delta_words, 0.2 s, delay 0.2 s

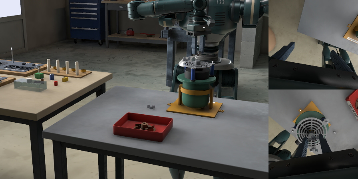R 283 326 1655, -1 100 0, -79 0 -62, 35. L 684 289 1665, 0 100 0, -97 0 24, 110. Base. Camera 599, 0 29 96, 100 0 0

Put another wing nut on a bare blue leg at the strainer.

R right 70 down 22 away 24 ccw 6 close 35 L right 0 B500500500
